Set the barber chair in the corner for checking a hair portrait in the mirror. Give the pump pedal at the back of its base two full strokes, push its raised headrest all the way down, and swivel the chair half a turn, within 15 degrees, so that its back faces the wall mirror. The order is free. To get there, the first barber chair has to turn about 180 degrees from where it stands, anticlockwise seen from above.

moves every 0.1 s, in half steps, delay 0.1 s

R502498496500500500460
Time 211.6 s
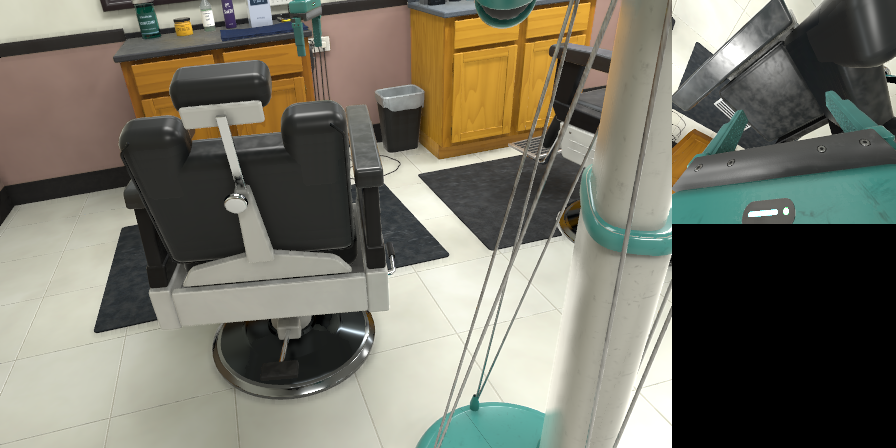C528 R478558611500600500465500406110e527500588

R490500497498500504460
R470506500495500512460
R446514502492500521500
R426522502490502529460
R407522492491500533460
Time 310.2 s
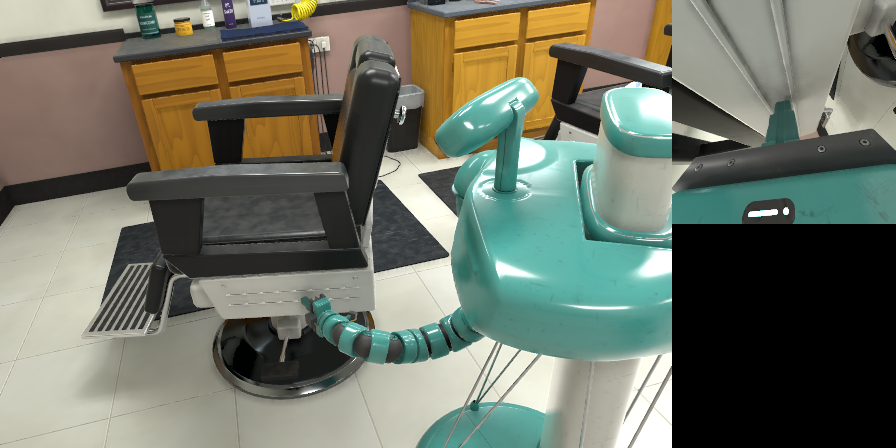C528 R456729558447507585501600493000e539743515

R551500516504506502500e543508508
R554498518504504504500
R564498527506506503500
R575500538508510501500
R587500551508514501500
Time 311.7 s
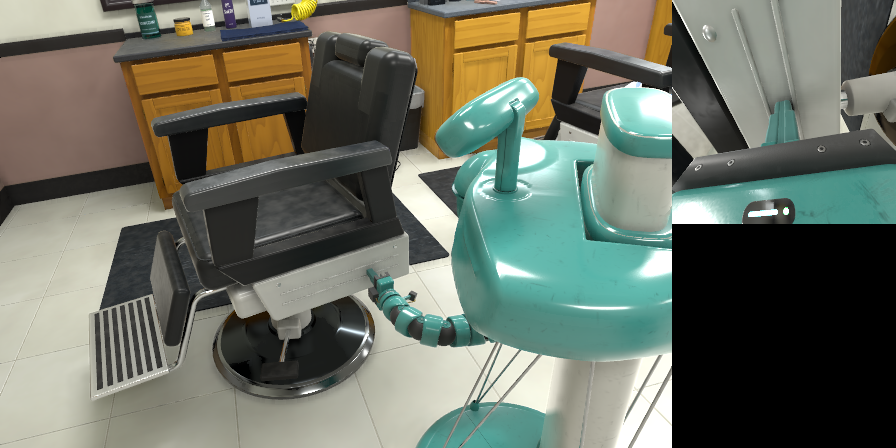C528 R510729592467489594496599510000e586743527

R561498585502512502500
R555500588502510502500
R551500588502506502500
R547500588502504502500
R543498587502502502500
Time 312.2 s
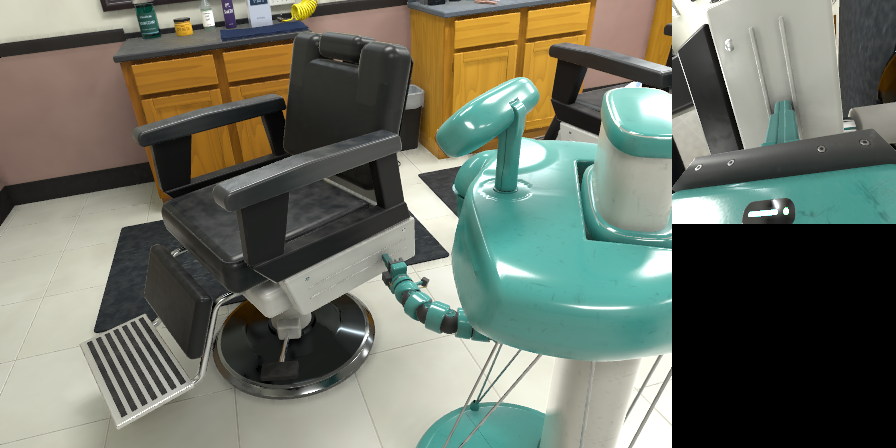C528 R524729613473487595494599512000e591743528

R537498587502498502500
R533500590500494502500
R530500594500492502500
R528498594500492500500
R522496593498490500500
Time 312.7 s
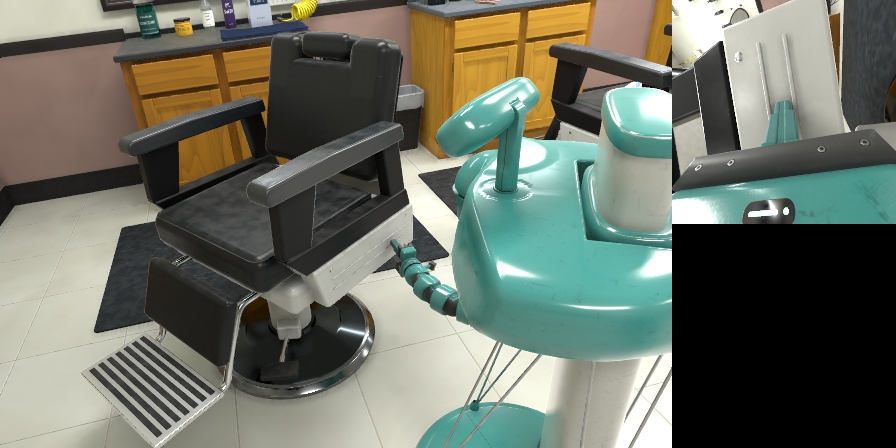C528 R532729635468486594492599512000e594742537

R518496591496490498500
R514496591496490498500
R512498591496490498500
R510498594496490498500
R506498592496490496500
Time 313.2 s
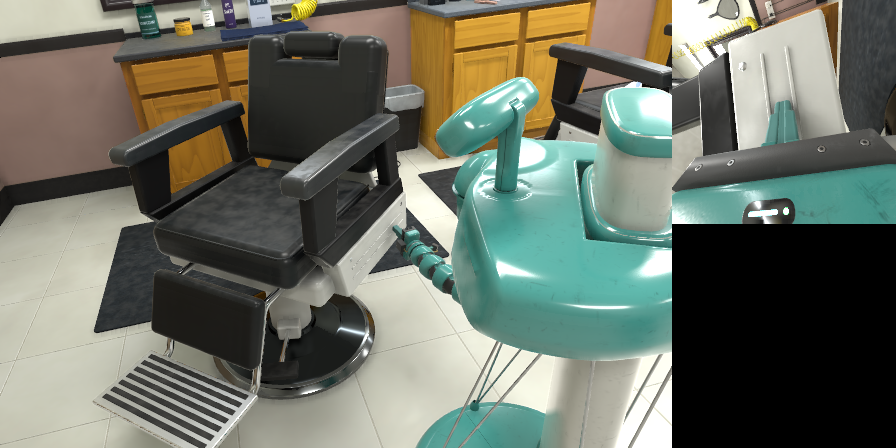C528 R535729659460489591493599509000e590741553

R500500592494490497500
R494498593494490497500
R485496592494490497500
R480498592492490497500
R473498591492490497500
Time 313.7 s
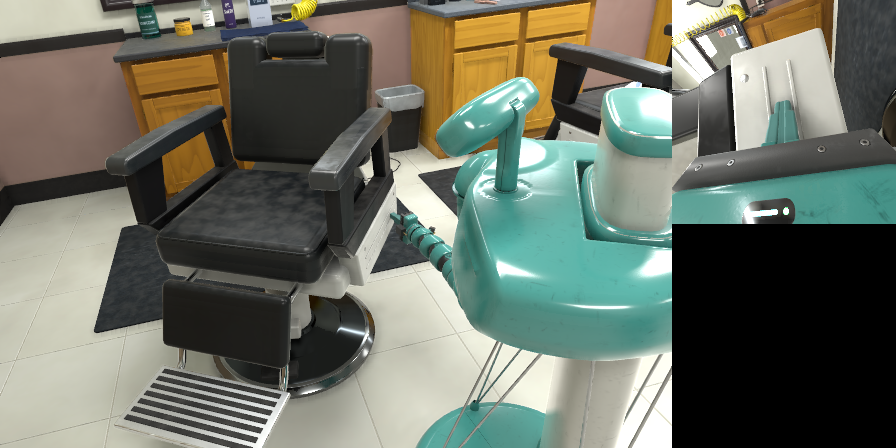C528 R534729682451495587495600503000e581736573

R473498589492490497500
R477498586490494497500
R483500586488498497500
R485500584488502497500
R482502578486502497500
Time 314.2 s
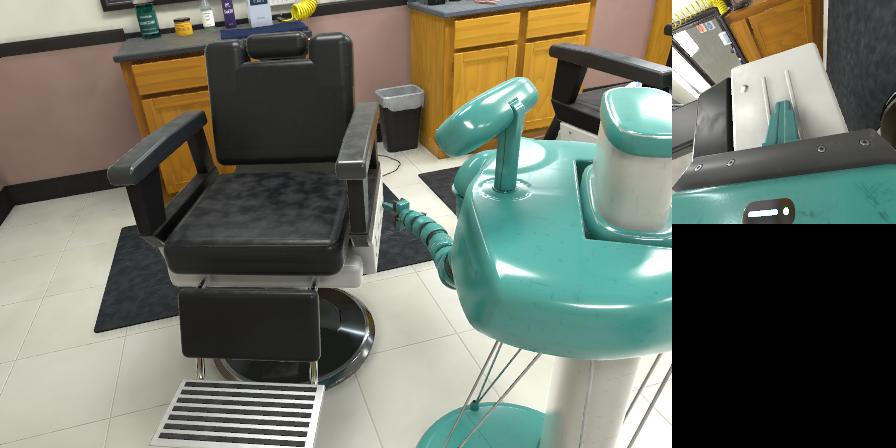C528 R529729703447501585496600496000e572725591

R475500562484500495500e466422571
R470496545483498493500e471422561
R500500500500500500510
R502494502500500502505
R502496500500500500500
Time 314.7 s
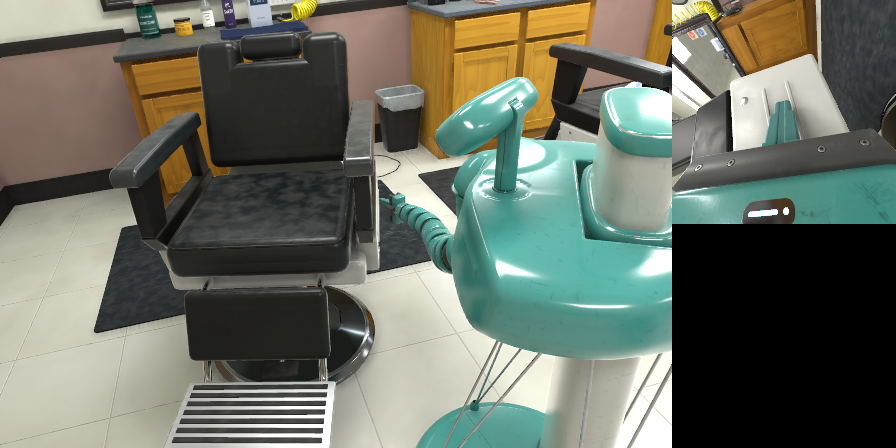C528 R528730711447506585496600491000e566715602

hold
hold
hold
R500496502
R497496506
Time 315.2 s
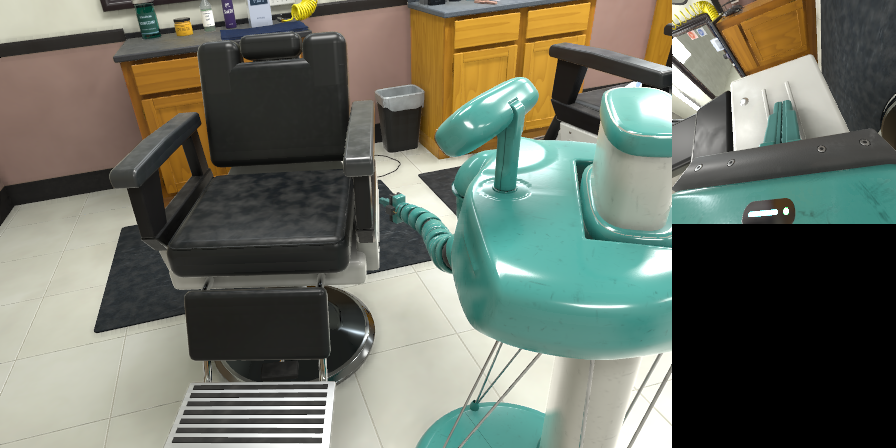C528 R527730711447506585497600491000e566715602

R495496506498498498500
R491494507
R493494507498498498500
R489496507
R487496507498498498500
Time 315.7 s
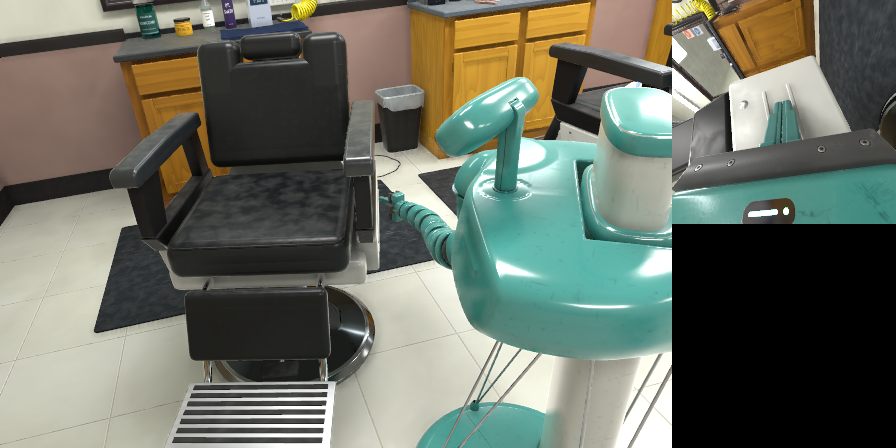C528 R527729714446508584498599489000e565711605

R484496505
R482496505496498500500
R482496503
R480496502498498498500
R478496500498496498500
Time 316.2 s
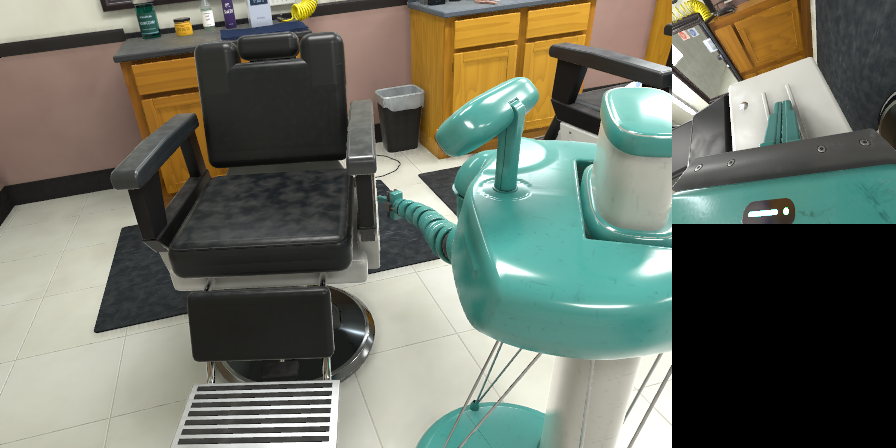C528 R525729716447511584499599487000e564706609

R476496500498496498500
R474494498498496498500
R474494498496496498500
R470494496496496498500
R467494495
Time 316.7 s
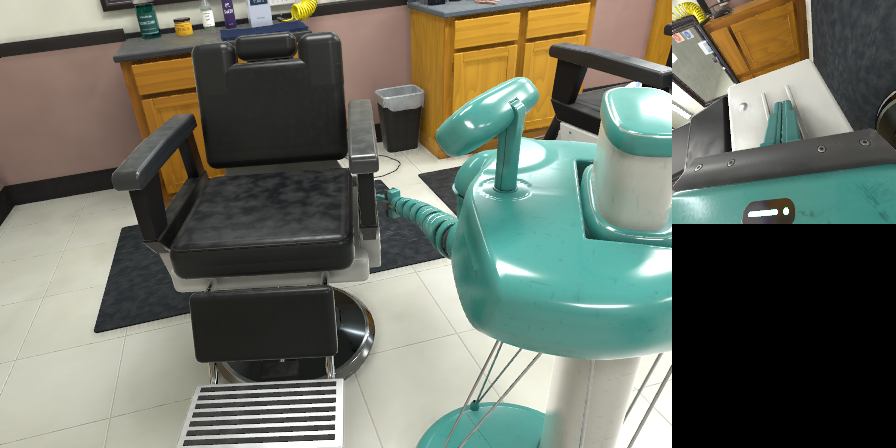C528 R524729719448515584501599484000e563701612

R467494493498496498500
R465494491498496498500
R461492489496494498500
R463492489
R465492487500492500500
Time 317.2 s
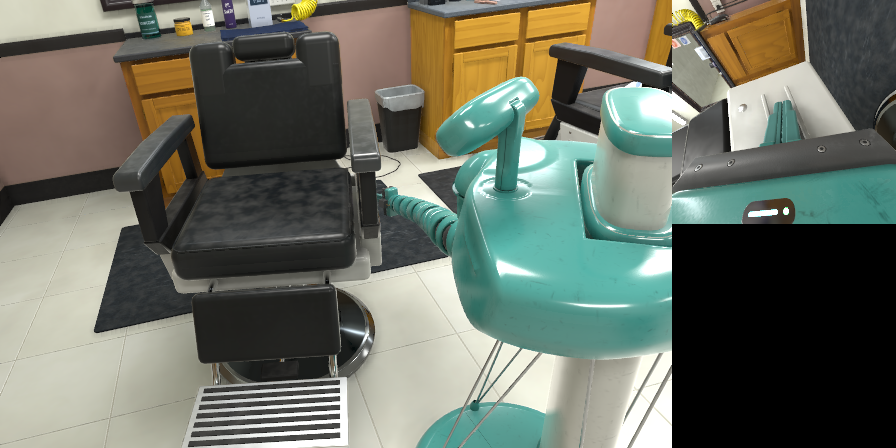C528 R522729720450518585503598481000e561697614

R465492485
hold
hold
R494494480
R524494478502488502500
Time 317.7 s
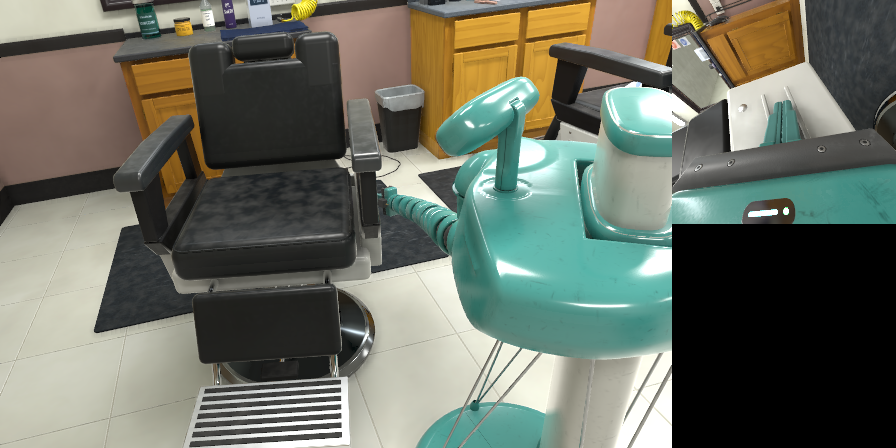C528 R522729720450518585503598481000e560698613

R560490475
R595486478502494502540
R600480478502496502540e558470499
R599482480500498500540e558468497
R571482480500498500540e544476494
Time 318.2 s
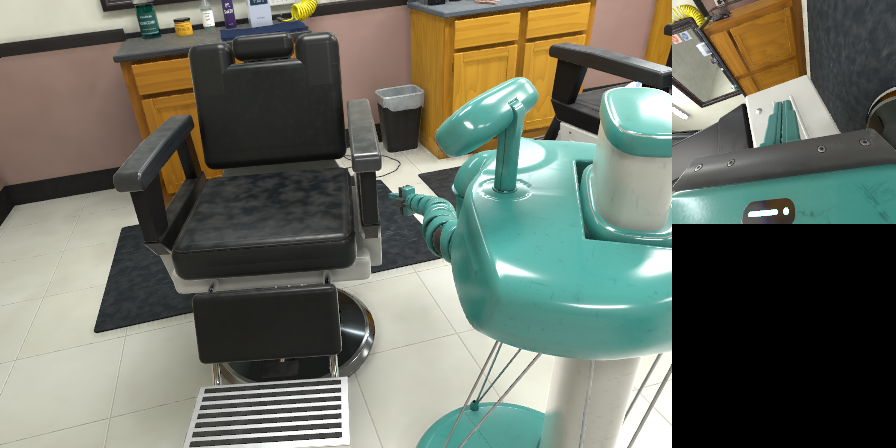C528 R542726715446516583503598483004e571692611

R545488482500498500540e529488492
R519492488502500500540e510498497
R506494496502500500540
R500496498500500500540
R500494498500500500526
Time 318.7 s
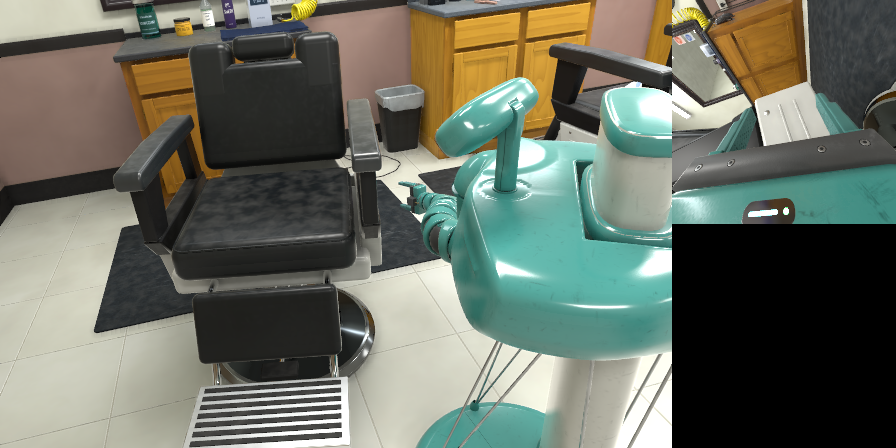C528 R548725712446516582503598483105e574690610

R500496498
hold
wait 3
R500496498
R500494498
hold
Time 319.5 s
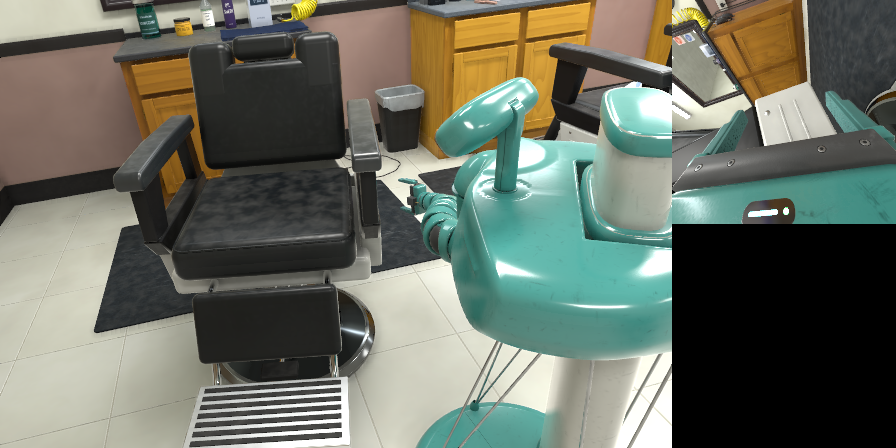C528 R548725712446516582503598483110e574690610

hold
hold
hold
hold
hold
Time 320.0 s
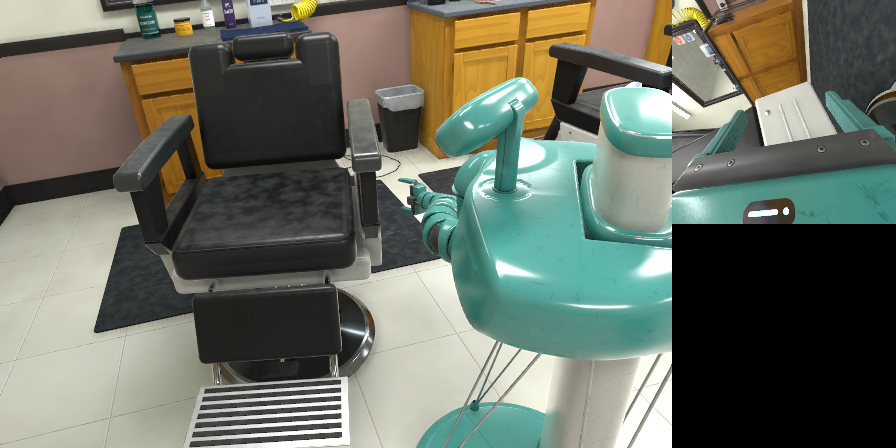C528 R548725712446516582503598483110e574690610

hold
hold
hold
hold
hold
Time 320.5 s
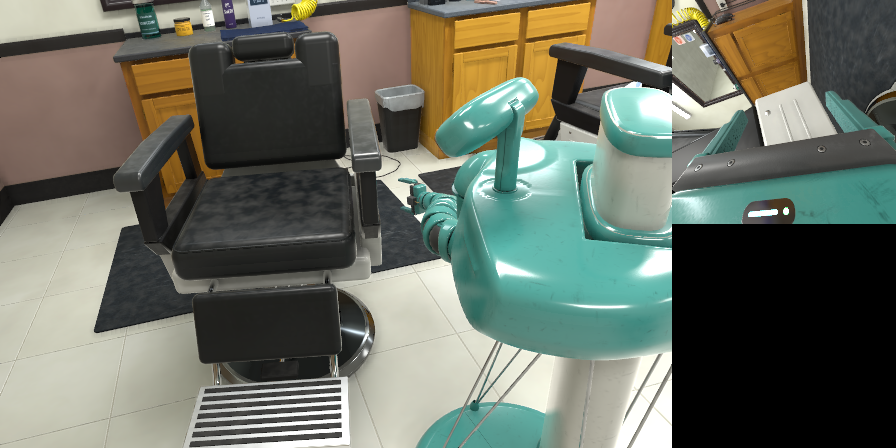C528 R548725712446516582503598483110e574690610

done
